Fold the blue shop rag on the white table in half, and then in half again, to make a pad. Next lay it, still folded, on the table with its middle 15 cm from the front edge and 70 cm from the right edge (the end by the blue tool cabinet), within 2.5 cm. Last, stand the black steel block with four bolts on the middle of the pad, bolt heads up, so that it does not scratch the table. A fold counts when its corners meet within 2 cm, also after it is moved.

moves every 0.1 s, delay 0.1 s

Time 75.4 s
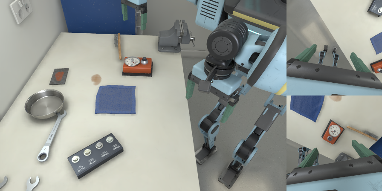C544 R488608471500600501433500574110e522581533 L543613351501600499433501574110e609569315

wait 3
R499500501
R499501501
R499501501
R499502502
R498502503499501499500
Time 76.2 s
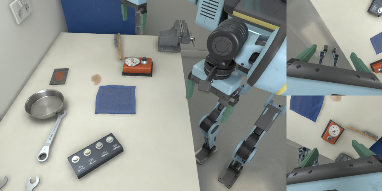C544 R488608471500600501433500574110e522582534 L543613351501600499433501574110e609569315

R498502503
R498503502e501504502
R498504502499500500500e500505502
R498503503e502505502
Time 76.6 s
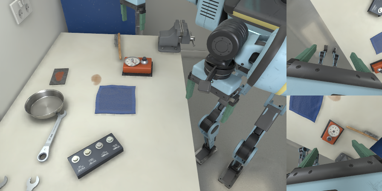C544 R487609472501600500433501575110e523582534 L543613351501600499433501574110e609569315

R497503504499500499500e502504502 Le500500499
R497505503499500499500
R497506503498500499500
R497507503498500499500
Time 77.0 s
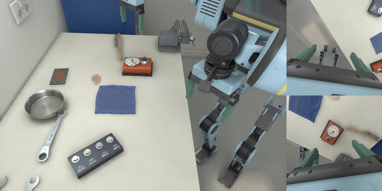C544 R486611473502600498433503575110e524584535 L543613351501600499433501574110e609569315

R497507503498500499500
R497507503498500498500
R497508502498500498500
R497509501498499499500
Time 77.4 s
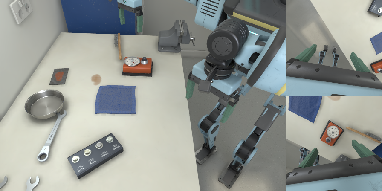C544 R485614475504600495434507574110e526585536 L543613351501600499433501574110e609569315

R497510501498499499500
R497510501498499498500
R497511499497499498500
R497512497497498498500
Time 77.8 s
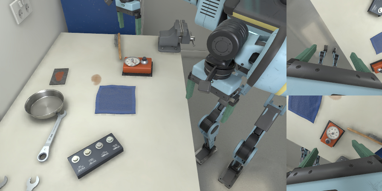C544 R483618475507599492433511573110e527585537 L543613351501600499433501574110e609569315

R497512496497498498500
R497512495497498498500
R497512493496497498500e491549487 Le500500499
R497513491496496498500e490554485
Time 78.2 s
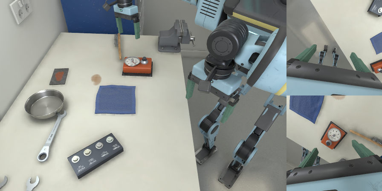C544 R482624474511599487431516571110e526585537 L543613351501600499433501574110e609569315

R496516485495494498500e487554481
R496523476495492497500e483550477
R495527469494490497500e481547474
R495525464494488497500e480540473
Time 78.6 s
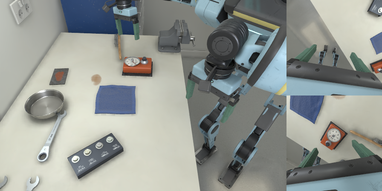C544 R482626474512598484431519570110e526594536 L543614351501600499433501574110e609569315

R495523462494487497500e479533472
R495521462495487498500e480526473
R496517464496488499500e482520475
R497513470497490500500e486513480
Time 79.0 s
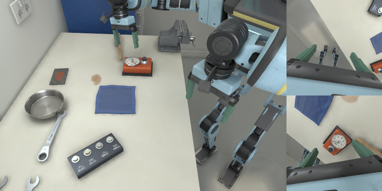C544 R480633465517597480424526560110e521604529 L543613351501600499433501574110e609569315

R498509477497492500500e490508485
R498506479497493500500e490505486
R498506478498492501500e490505485
R498505478499492502500e490503485
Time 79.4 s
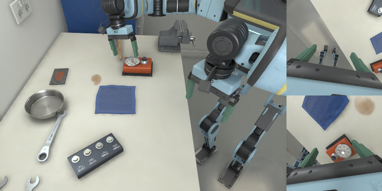C544 R479638453521596479417528548110e515608521 L543613351501600499433501574110e609569315

R498503479499492502500e489499485
R498502479499492502500e489498485
R498501480500493502500e489497485
R498501481500493502500e489494485
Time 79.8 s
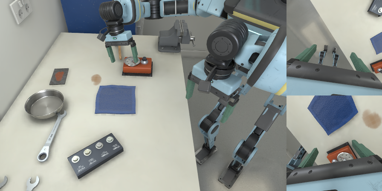C544 R478640444521596480411527537110e511609514 L543613351501600499433501574110e609569315

R498500481500492503500e490494486
R497499482501492503500e491495486
R497498484501493503500e491493486
R496497485501494504500e492491488
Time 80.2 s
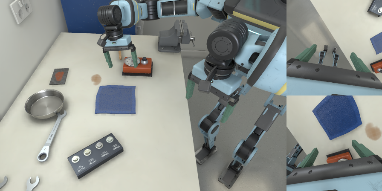C544 R477640436519597484406523526110e506607508 L543613351501600499433501574110e609569315

R496497486502494504500e492491488
R496496487502494504500e492490488
R496495489502494504500e493490489
R496495490502494504500e494490490
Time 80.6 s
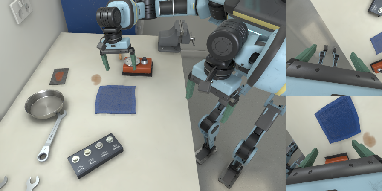C544 R475638429515598488403517518110e502603502 L543614351501600499433501574110e609569315

R496496491502495504500e494490490
R495495492502496504500e495489492
R495495493502496504500e495489492
R495495494502496503500e496490493
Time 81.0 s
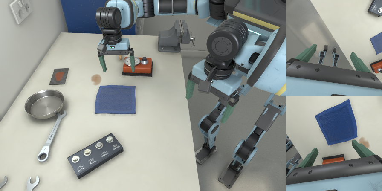C544 R473636425510599493401511510110e500598498 L543613351501600499433501574110e609569315

R496495496502496503500e496491492
R495494496502497503500e497491494
R496496497502498503500e497492494
R496496497502498503500e498492496
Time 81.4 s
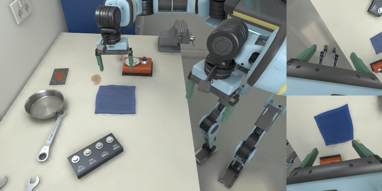C544 R471634423506600496400506505110e498594495 L543613351501600499433501574110e609569315

R496496498502498503500e498492496
R497497499501498502500e499494498
R498498499501499501500e499496498
R498497499501499501500e499495498
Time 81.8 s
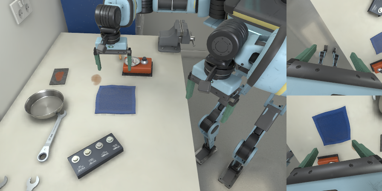C544 R470633422502600499400502502110e497591493 L543613351501600499433501574110e609569315

R498498499
R499499500500500501500
R500500500
hold
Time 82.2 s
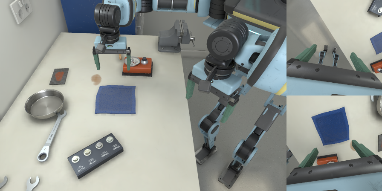C544 R469632422500600500400500501110e497590493 L543613351501600499433501574110e609569315

hold
R498501499500500500476
R490507496500499499500
R482514492500499498460
R477519490500500497465
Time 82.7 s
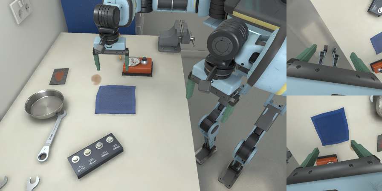C544 R467633421501600500400501501096e497590491 L543613351501600499433501574110e609569315

R475522489500500497460
R474527489500500497470
R474531489500500497477
R477532490500500498500
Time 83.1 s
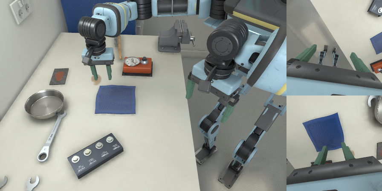C544 R457642417506600500400506501038e495594481 L543613351501600499433501574110e609569315

R483529493500500499500
R491518496
hold
R500500500
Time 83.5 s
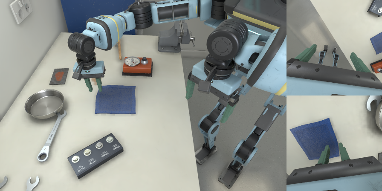C544 R449654413509600500400509501030e495598471 L543613351501600499433501574110e609569315

hold
R500502500
R500513499
R501525499
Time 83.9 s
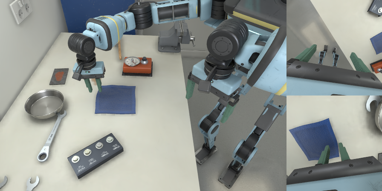C544 R449654413508600500400508501030e495598471 L543613351501600499433501574110e609569315

R501529499
R500524500
R500514500
R501507500
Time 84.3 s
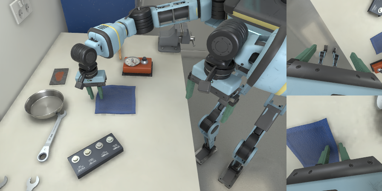C544 R449665413508600500400508501030e496603470 L543613351501600499433501574110e609569315

R500504500
hold
hold
R501504500500501499488
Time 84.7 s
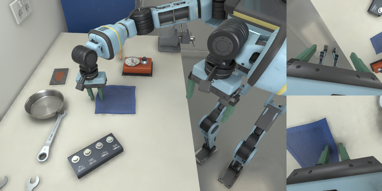C544 R449666413508600500400508501030e496603470 L543613351501600499433501574110e609569315

R500503500
hold
R500503500
R500503500501500500491
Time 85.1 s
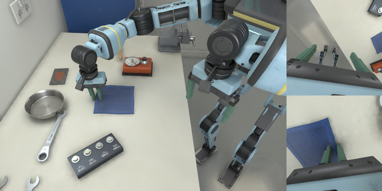C544 R449666413509600500400509501018e496603469 L543613351501600499433501574110e609569315

R500503500501500500491
R499504501500500500495
hold
hold
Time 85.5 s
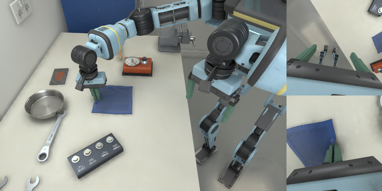C544 R450666413509600500400509501004e496603469 L543613351501600499433501574110e609569315

hold
R499503501
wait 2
R502493500500500503500
R505485500501500507500
R508480500501500513500
R513480500500500517500
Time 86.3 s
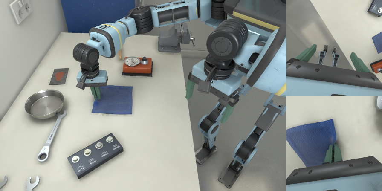C544 R450663413504600500400504501004e496602473 L543613351501600499433501574110e609569315

R516482500500500519500
R517486500500500520500
R519489499501500521500
R521490499501500521490
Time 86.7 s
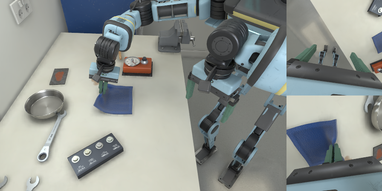C544 R457655413476597500403476501004e497600485 L543613351501600500433501574110e609569315

R522492498500500520500
R524495499500500519500
R527499499501501518500
R531503499501501516500
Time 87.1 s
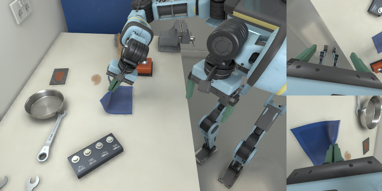C544 R467652412448585500415448501003e498600489 L543613351501600499433501574110e609569315

R532511498501500510500e500510490
R530520499
R521522499
R511521500
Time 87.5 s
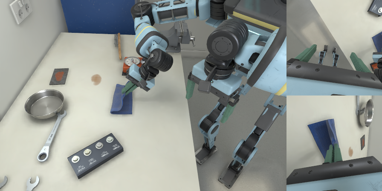C544 R480656412435576502424435501003e498605486 L543613351501600499433501574110e609569315

R504513500
R501505500500500500513
hold
hold
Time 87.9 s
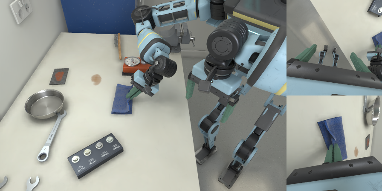C544 R483662412436576502424436501003e499608485 L543613351501600499433501574110e609569315

hold
R500498500500501500507
R503490502500505498500
R506483504499510494506
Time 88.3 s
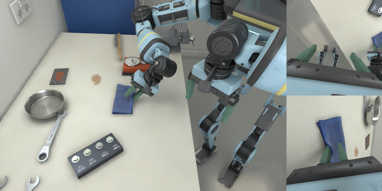C544 R483662412435576502424435502023e499608484 L543613351501600499433501574110e609569315

R505482509498520489500
R502484514496528485500e498493497
R500487515494532483500e498492502
R498489516492534483503e498487509
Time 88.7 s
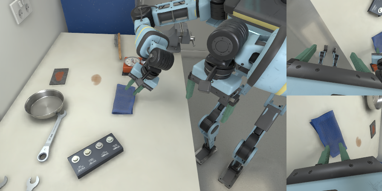C544 R485655416450585515419448526029e498606483 L543613351501600499433501574110e609569315

R498492517489534484500e500487516
R497493517487535485500e503491523
R496495517485535487500
R495496516484534489500
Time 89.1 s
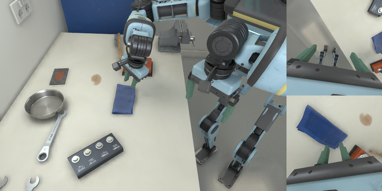C544 R484651423483597519435475572032e498601490 L543613351501600499433501574110e609569315

R496497516483533492500
R496497515483531494500
R496497513485526497500
R497498510489520499500
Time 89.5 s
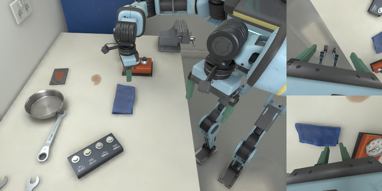C544 R482649430500600497478503597032e503599505 L543613351501600499433501574110e609569315

R499499505494511499500
R499500501
hold
hold
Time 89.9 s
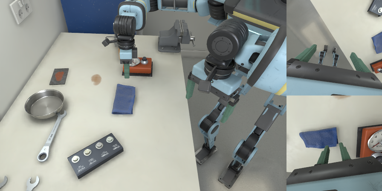C544 R481648432500599486497514599032e506596513 L543613351501600499433501574110e609569315

R503502485499501500500
R506504469498503500500
R507506459497504500500e488513471
R508508455496504500500e488512466
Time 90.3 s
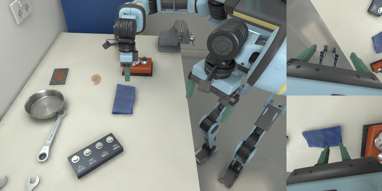C544 R482649426500599485499515599032e504599508 L543613351501600499433501574110e609569315

R507509453496504500500
R505511453497503500500
R503515454
R500519460499501500500
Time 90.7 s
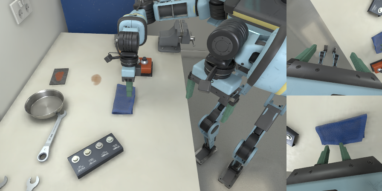C544 R485653406499598480504520598032e500605492 L543613351501600499433501574110e609569315

R500520483
R501519508
R500511520
R501504521
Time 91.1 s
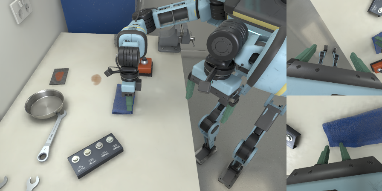C544 R486662397499598479505521598032e499610485 L543613351501600499433501574110e609569315

R501500520
R501500520
R501500521
R501500521
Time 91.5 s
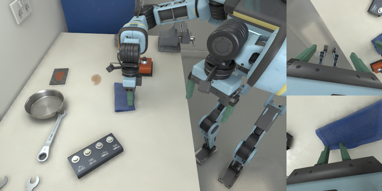C544 R486663406499598479505521598032e501609494 L543613351501600500433501574110e609569315

R501500521
R501500521
R501500521
R501499520
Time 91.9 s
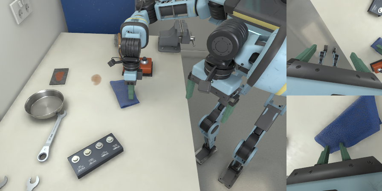C544 R486663416499598479505521598032e503606502 L543613351501600500433501574110e609569315

R500494521501500500500
R498487521502500500500
R496481520503499500500
R495478517503499500500
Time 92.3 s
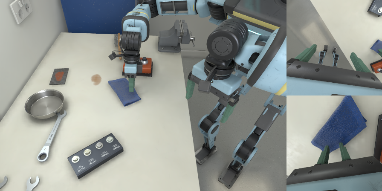C544 R486660425499598480505520598032e506601510 L543613351501600499433501574110e609569315

R495478514504500500500
R495480511504500500500
R497488506
hold
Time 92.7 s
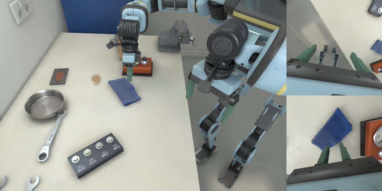C544 R484650431499599486504514599032e507597513 L543613351501600499433501574110e609569315

hold
hold
hold
R493499508500490500500
R485499516500480500500
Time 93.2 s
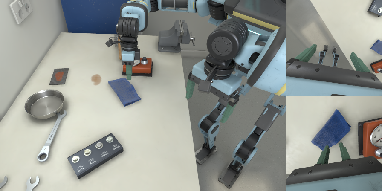C544 R484649432499599486502514599032e507597513 L543613351501600499433501574110e609569315

R481498521500475500500
R480498523500472500500
R481498522500474500500
R485499518501478500500
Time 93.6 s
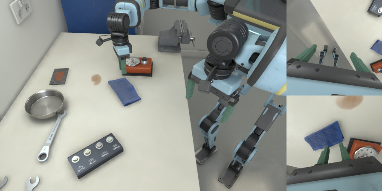C544 R475649441505599487465514593032e508594517 L543613351501600499433501574110e609569315

R491499510501487500500
hold
hold
hold
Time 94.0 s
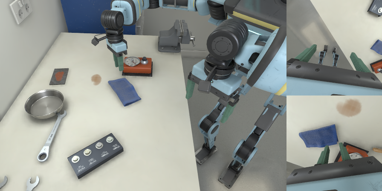C544 R472648445507599488451514586032e509594517 L543613351501600499433501574110e609569315

R500503499
R499519498499501500500
R498536497
R498541498500501500500
R499536499
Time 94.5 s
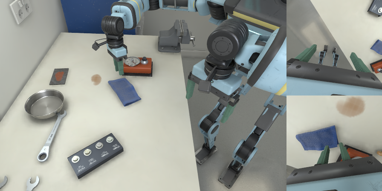C544 R472656444507599487452514586032e508596516 L543613351501600499433501574110e609569315

R499522499
R500509500500500501488
hold
hold
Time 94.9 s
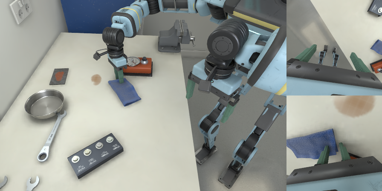C544 R471666444506599488452514587031e508599515 L543613351501600499433501574110e609569315

R500503500500500500497
hold
R500503501
R500503501501500500491
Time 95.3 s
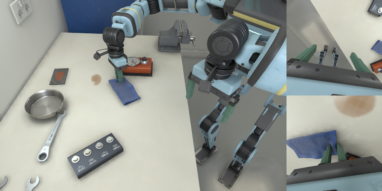C544 R471666443506599487452515587018e508599515 L543613351501600499433501574110e609569315

R500503501501500500491
R500503501501500500495
R500503501501500500495
R500504501501500500495
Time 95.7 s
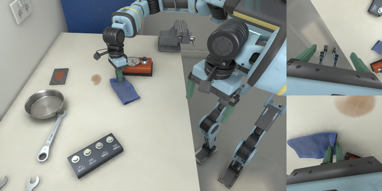C544 R471666443506599487452515587010e508599515 L543613351501600499433501574110e609569315

hold
R500503502
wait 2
R501492498502500501500
R503483496505501502500
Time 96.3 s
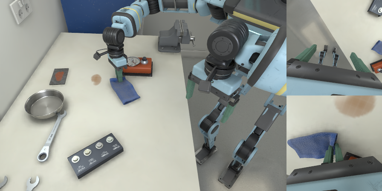C544 R471665443507599487452514587008e508599515 L543613351501600499433501574110e609569315

R507478489510501505500
R510477483514501507500
R511480480516502508500
R512485479517502508500
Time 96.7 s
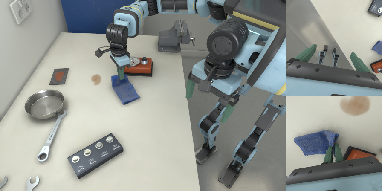C544 R474657439500600501453499588007e505600509 L543613351501600499433501574110e609569315

R514490477517502508500
R515493475517502508500e487506453
R516497473516503508500e488499451
R516502472515503507500e490494450
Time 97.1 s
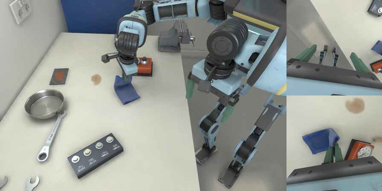C544 R480652429488596526457471586006e499605491 L543613351501600499433501574110e609569315

R516511472511502505500e493493453
R516518473507502503490e497495460
R511522482503502501500e499497473
R506521490e500498486
